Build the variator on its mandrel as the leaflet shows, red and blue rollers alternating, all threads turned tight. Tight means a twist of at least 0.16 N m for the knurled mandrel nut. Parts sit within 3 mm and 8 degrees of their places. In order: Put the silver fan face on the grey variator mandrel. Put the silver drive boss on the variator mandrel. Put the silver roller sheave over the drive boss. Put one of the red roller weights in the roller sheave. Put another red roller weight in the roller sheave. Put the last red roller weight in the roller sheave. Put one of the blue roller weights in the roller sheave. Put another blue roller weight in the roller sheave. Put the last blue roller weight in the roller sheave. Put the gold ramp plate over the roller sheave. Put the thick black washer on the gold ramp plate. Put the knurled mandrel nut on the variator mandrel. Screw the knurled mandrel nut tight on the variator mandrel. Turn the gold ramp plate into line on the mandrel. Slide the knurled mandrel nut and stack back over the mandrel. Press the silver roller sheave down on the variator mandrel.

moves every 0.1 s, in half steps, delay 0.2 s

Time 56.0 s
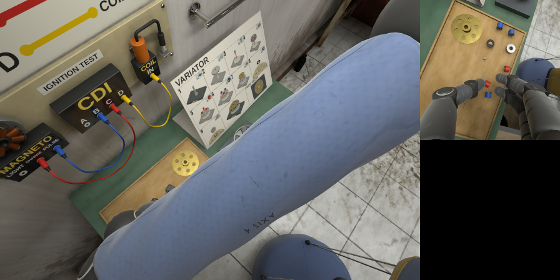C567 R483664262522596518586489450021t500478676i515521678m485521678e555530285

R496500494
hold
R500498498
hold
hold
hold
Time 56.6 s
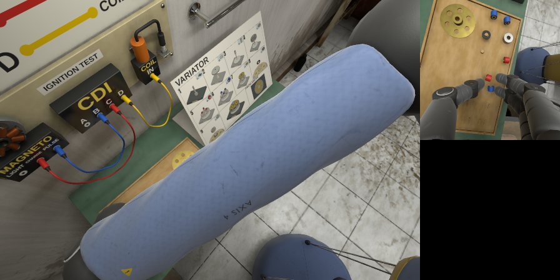C567 R480666259525596511581486442021t500478676i515521678m485521678e553536286

R506514502
R512532505500498502500
R514548507500496500500
R512554505
R508542502
R506526500
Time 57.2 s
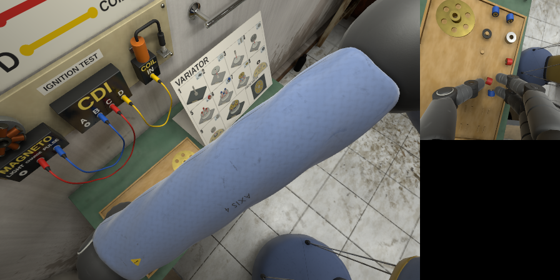C567 R482672261524596511581486444021t500478676i515521678m485521678e552540289

R502510500
hold
hold
hold
Rt500506500i500506500m500490497
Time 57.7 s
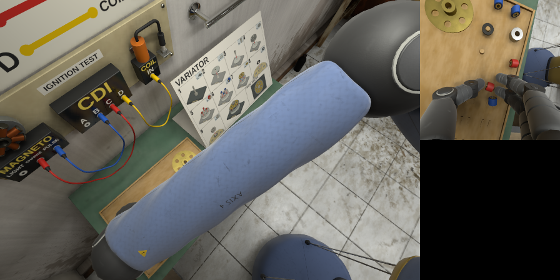C567 R483679262524596511582486444021t500478676i515521678m485521678e551544290

Ri500508501
Ri500508501m500491497
Rt500503500i500508501m500492497
Rt500504500i500508501m500491497
Rt500506499i500507500
Rt500507498i500507500
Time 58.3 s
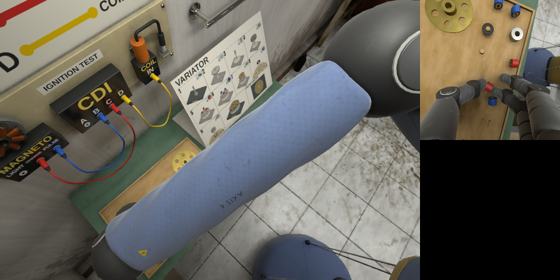C567 R483679262524596511582486444017t500482677i515531679m485512675e551544290

Rt500509497i500507500
Rt500509496i500507500
R502498498t500510495i500507499
hold
hold
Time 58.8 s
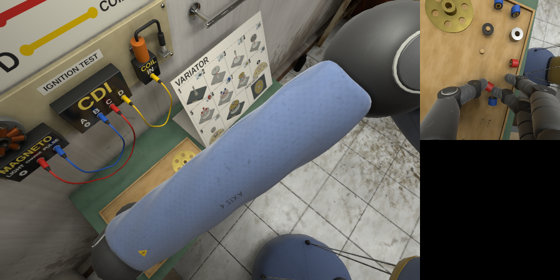C567 R483679262524596511582486444020t500484677i515541680m485513676e551544290

R500478498e502484492
R504454502500498502500e510468497
R517428515500494502500e529450516
R536418534498490500500e546442535
R558424561496488500500e563440556
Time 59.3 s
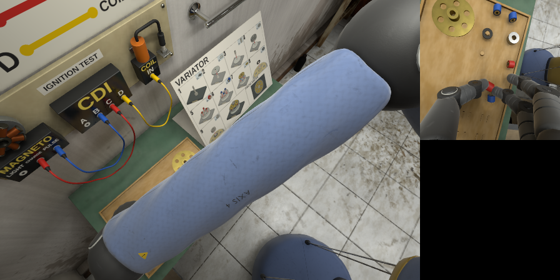C567 R484673262523597512582487445021t500486676i515545679m485514677e553540290

R575442578496488500500e576446574
R581450586498488500500e583452577
R581454586498490500500e584458573
R583462587498490500500e588462571
R585472587498488500500e588470567
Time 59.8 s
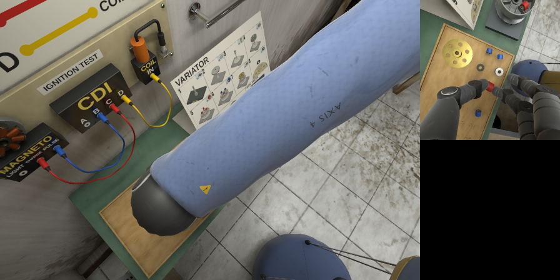C567 R501656281520597512588487455021t500486676i515545679m485514677e571523306

R587480589498488500500e590478567
R585490589498488500500e590486563
R585500591498488500500e590494561
R585504589498488500500e588500559
R583510587498490500500e585504555
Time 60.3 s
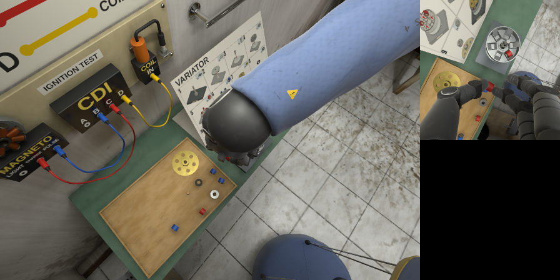C567 R524651305518598511593487465021t500486676i515545679m485514677e598515325

R579516580498492500500e579510548
R568520570
R551518553
R534514536
R521508519
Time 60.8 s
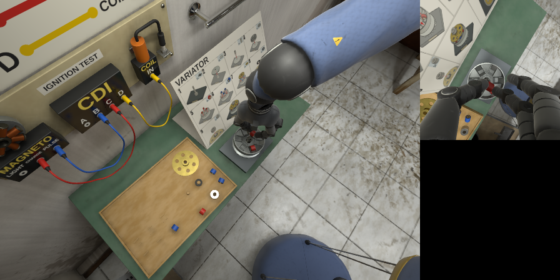C567 R545656327516598510595487472021t500486676i515545679m485514677e621515340

R510502505
hold
hold
R500498498
hold
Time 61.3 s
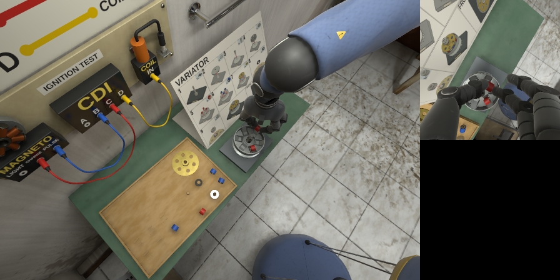C567 R549658331517598510595487472021t500486676i515545679m485514677e626517343

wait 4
R500496498
hold
hold
R500496496
hold
R500498498
R500510498e497524514
R502524496e497546526
R502532498e495548524
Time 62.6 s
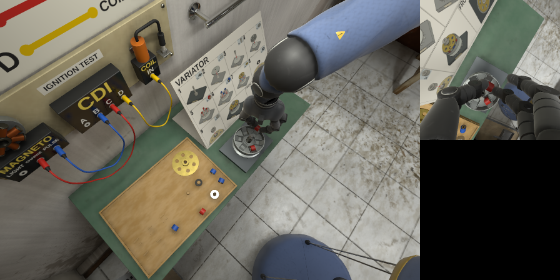C567 R549658331517598510595487472021t500486676i515545679m485514677e626517343

R500534498
R500524496
R500514496
R500504496
hold
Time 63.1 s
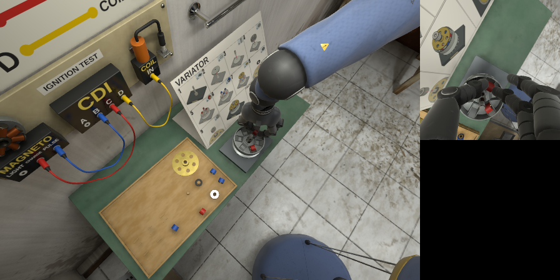C567 R549666331517598510595487472021t500486676i515545679m485514677e625526347

hold
hold
Rt500496500i500502500m500505500
Rt500494500m500504499
Rt500494500m500504499
Rt500497500m500504500
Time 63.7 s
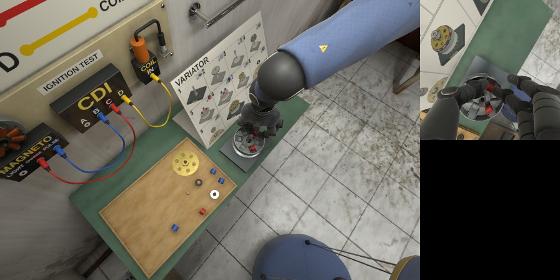C567 R549667331517598510595487472023t500485676i515545679m485515677e624526347

Rt500501500m500501501
Rt500502501
Rm500498502
hold
Rm500499501
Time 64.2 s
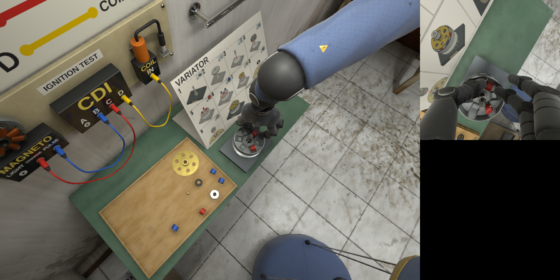C567 R549667331517598510595487472029t500482676i515546679m485519677e625526347

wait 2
R502476498t500496500i500491500m500502500
R498454494i500488500
R487432477502500500500i500488499
R469428452i500487499e472460466
R448448425504498498500i500487500e437468456
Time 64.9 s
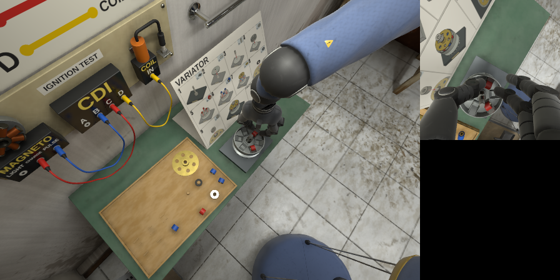C567 R549662331516598511595487472028t500479677i515540679m485520678e626524346

R432480404i500488500e409490451
R426500394504500498500t500502500i500501500m500499500e399504450
R426506392t500505498i500501499m500497499e397510446
R430510394502498500500t500499500i500496500m500501500e400512442
R430514394502498500500t500498500m500501500e402518437
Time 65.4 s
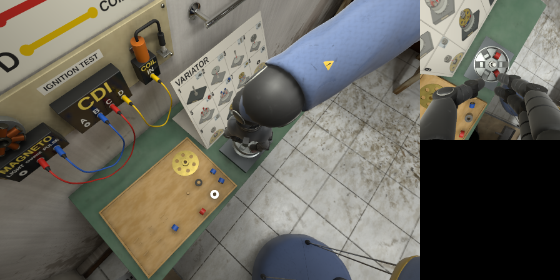C567 R536652314517598513595487473022t500478677i515524678m485520678e609517334

R428520394502500500500e402526435
R428524398502500500500e404530433
R430530400502498500500e408534431
R434532404502498500500e414536429
R445530417e428534436
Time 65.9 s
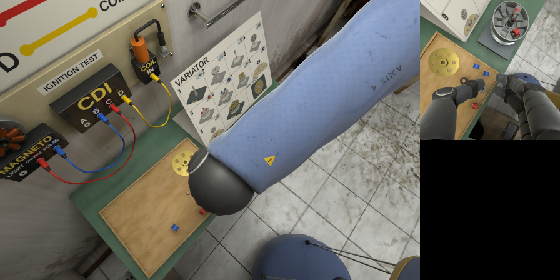C567 R515657283519597516595486473020t500478676i515521678m485520678e582521316

R458524434502500502500e447516441
R471516456e463500448
R482508473e478492461
R493502488
hold
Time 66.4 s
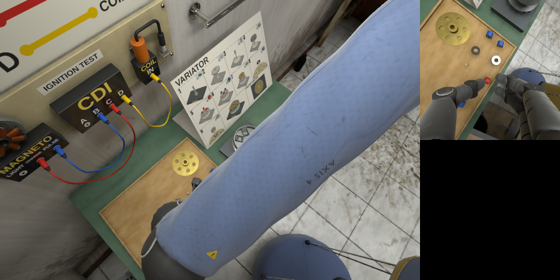C567 R501665264519596519595486473020t500478676i515520678m485520678e564526298

R502498500500500500500
hold
hold
hold
hold
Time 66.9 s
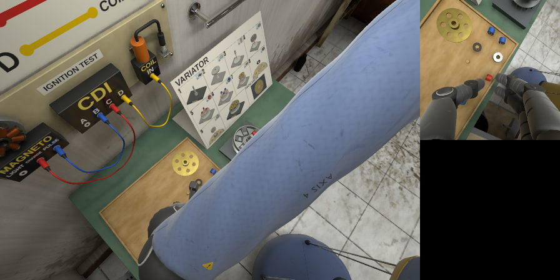C567 R500666263519596518595486473020t500478676i515520678m485520678e563525295

R500498498
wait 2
R504514504
R509534510500502500500
R511548511
R509554512500502500500
R506544506
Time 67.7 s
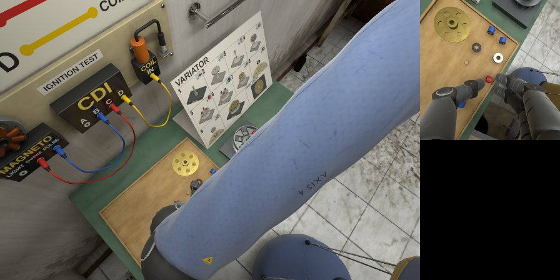C567 R501669264519596518595486473020t500478676i515520678m485520678e563527297

R504526500
R502510498
hold
hold
Rt500506500i500505499m500495500
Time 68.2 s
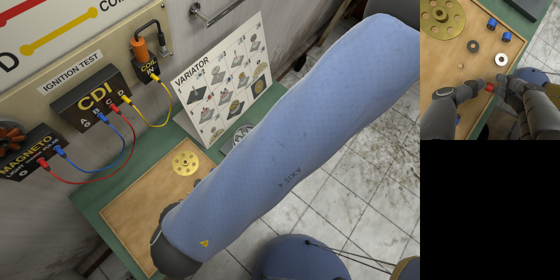C567 R502679266519596518595486472020t500478676i515520678m485520678e561534300

Ri500508501m500490496
Ri500508501
Ri500509501m500490496
Rt500503500i500508501m500490496
Rt500505500i500508501
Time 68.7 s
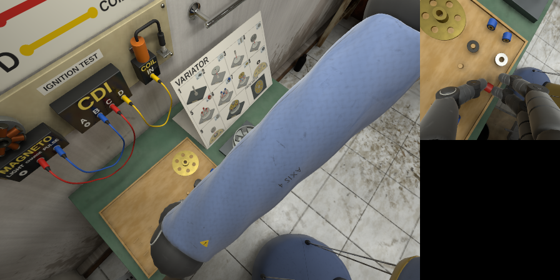C567 R502679266519596518595486472016t500482677i515528679m485513675e561534300

Rt500507499i500508500
Rt500509498i500508500m500492496
Rt500511496i500507500
Rt500511495i500508500
hold
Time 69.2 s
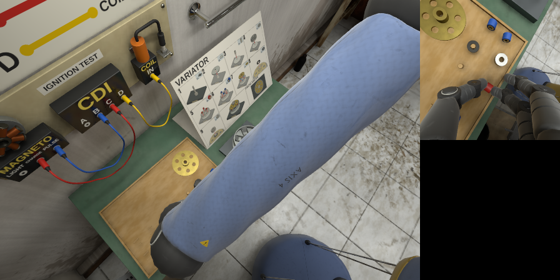C567 R502679266519596518595486472020t500483678i515540679m485512675e561534300

hold
R500476498500498500500
R502454498500492502500e514466493
R504440502500474504500
R508436508498454506500
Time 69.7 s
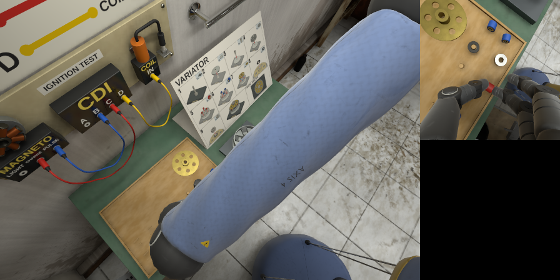C567 R502676266519596518595486473022t500486676i515546679m485515676e561533300

R517442525498444508500
R526452543498442508500
R531460554498440506500e575446546
R533462558498440506500e581450549
R533464556498442506500e583460553
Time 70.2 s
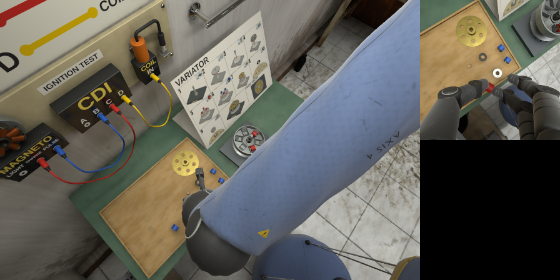C567 R506662273503597522598493518022t500486676i515546679m485515676e574516303

R531468554498440504500e585470555
R531474554500440502500
R529478552502440502500
R529482550502442500500e576518572
R527484551504440498500e577532580
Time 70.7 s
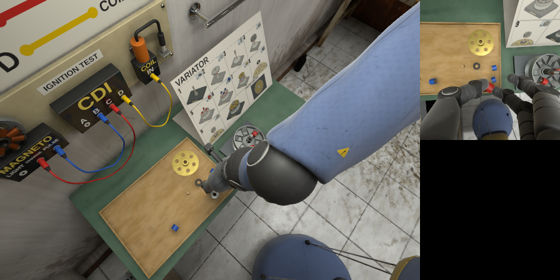C567 R514655289488597519574496568022t500486676i515546679m485515676e597505317

R527492551504440496500e571546578
R525496547506440494500e562536561
R527500545506440492500e557538555
R525498545508442494500e555538551
R529502552508442494500e555530543
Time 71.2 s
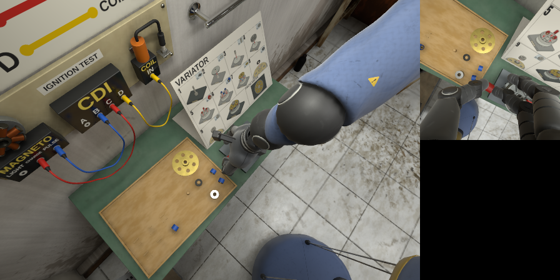C567 R521653303482598513526492596022t500486676i515546679m485515676e617511335

R531506558508444494500e554516531
R534514564506460494500e552516529
R536520566504476496500e554538541
R527518551e547554545
R518514531e532542532
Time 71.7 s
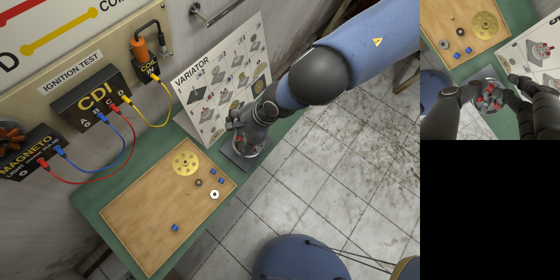C567 R530655318482598509480487597022t500486676i515546679m485515676e632517345

R507504512
R502498500502500500500
hold
hold
hold
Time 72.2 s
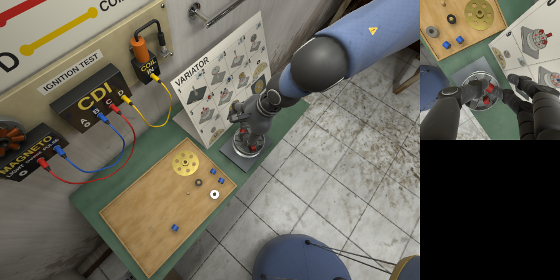C567 R533658325482598509477487596022t500486676i515546679m485515676e639524351

R500510494500498500500
R500522492
R500530492
R498532494
R500526494
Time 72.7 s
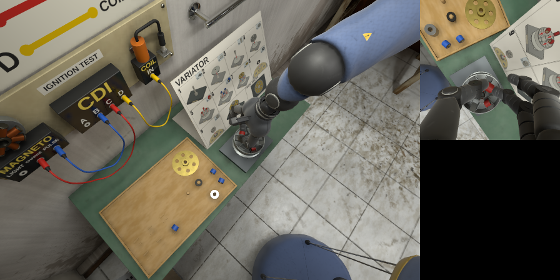C567 R533662324482598509476487596022t500486676i515546679m485515676e638526351

R500514496
hold
R500498498
hold
hold
Rt500492501i500500499m500505500
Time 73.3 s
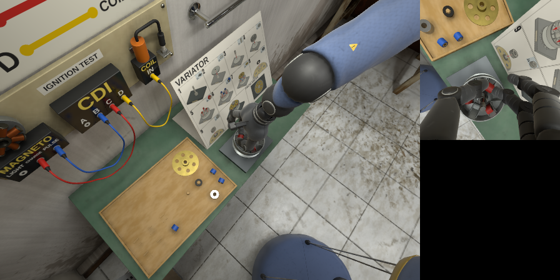C567 R533667324482598509476487596022t500486676i515546679m485515676e635530352

Rm500504499
Rt500492501m500504499
Rt500497500m500504500
Rt500502500m500501502
Rt500504500m500499502
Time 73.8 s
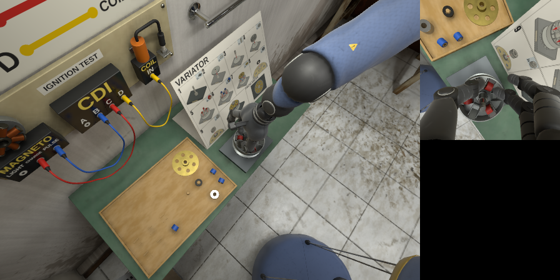C567 R533667324482598509476487596032t500478677i515546678m485518675e635530352

hold
Rm500499502
hold
Rm500500501
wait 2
R502476496t500496500i500491500m500502500
R500452492498502502500i500488500e522478497
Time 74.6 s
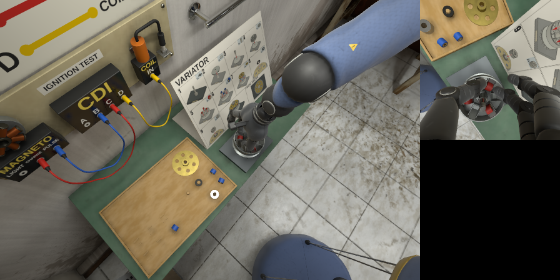C567 R533667324482598509476487596028t500482677i515546678m485519678e635530352

R489432475495510518500i500488500e548482505
R477430451492522535500i500487500
R461454420490528541500i500487500
R442480393490528543500i500488500e478524505
R431500378494526538500t500503499i500500499m500498499e427518490
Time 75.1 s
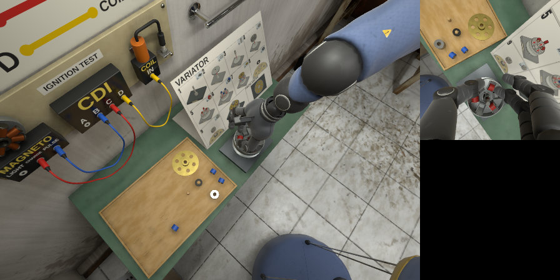C567 R530655319471595508486487598026t500478677i515533678m485521678e644526353

R433508380496524532500t500500499i500496500m500500499e397520478
R440512389499520524500i500497500e382526473
R448514403501516518500t500499500m500501500e377518457
R453516411503516514500
R457518416505514510500
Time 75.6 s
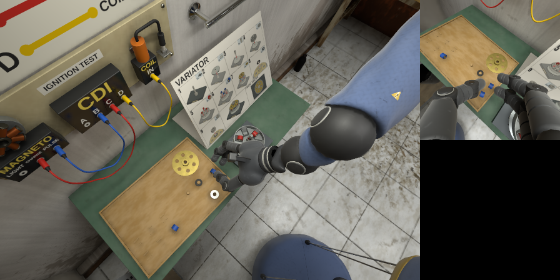C567 R513653290445582515513491599021t500479676i515523678m485520677e623529348

R457520418506512506500
R457522422508512504500
R460524426510510499500e378496391
R460526428512510495500e385498384
R460526428512510495500e395508386
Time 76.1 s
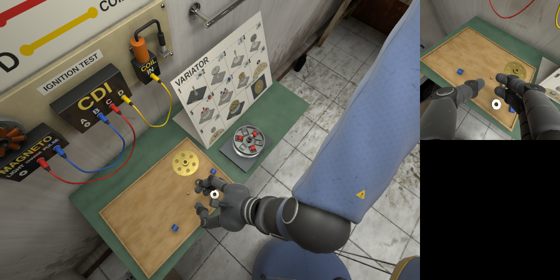C567 R500659269441577525526488596020t500478676i515521678m485520678e587529326

R462528428512510493500e405516387
R462528432512508493500e416520391
R471522446510506495500
R484512467506504498500
R493504484
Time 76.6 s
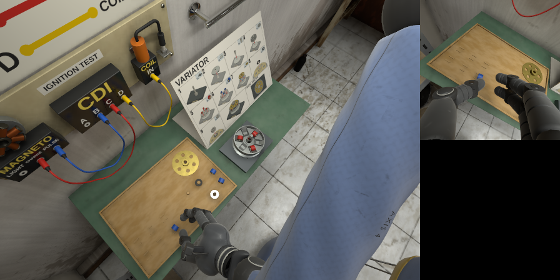C567 R489667251448577538533477592020t500478676i515521678m485520678e560530295

hold
R502498500500500500500
hold
hold
R486508505500504500500
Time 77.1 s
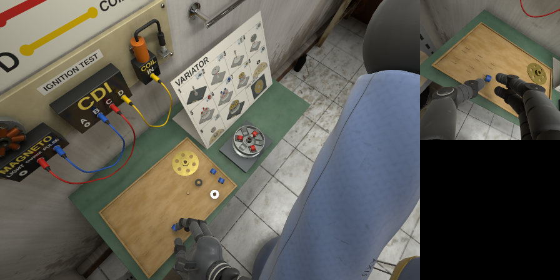C567 R487669246450576541534474590020t500478676i515521678m485520678e555532287

R473518514500508500500
R467534520500508500500
R467540520500506500500
R479536511
R490522505
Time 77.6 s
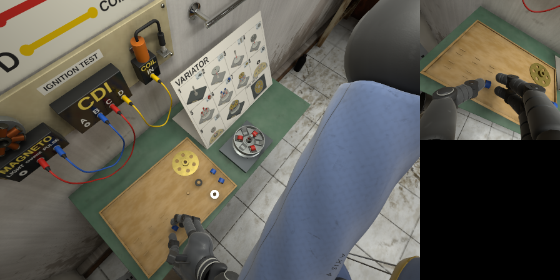C567 R481674250452577543539474588020t500478676i515521678m485520678e553536288

R500508500
hold
R502498498
hold
Rt500506500i500505499m500495501
Ri500508501m500491497
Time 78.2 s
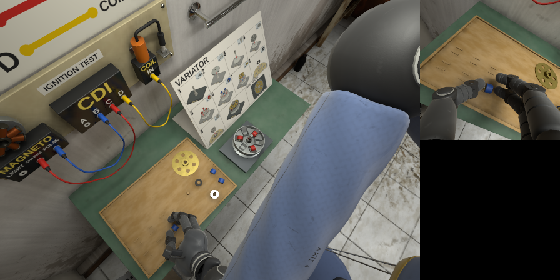C567 R479679251452577543539474588020t500478676i515521678m485520678e551541288

Ri500508501m500490497
Ri500509501m500490496
Rt500502500i500508501m500490496
Rt500504500i500508501
Rt500505499i500508500
